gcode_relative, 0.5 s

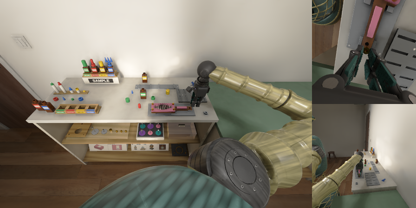R 343 -592 65, 0 1 -100, 75 -67 0, 15. Base. Head -42 45. Camera 111 -55 593, 52 -47 -71, -67 -75 0

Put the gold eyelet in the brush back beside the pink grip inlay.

G91 G1 X10.5 Y6.1 Z-9.7 A0.0 B0.0 C0.0 S6.4
M100 (base) -0.2 0.0 0.0
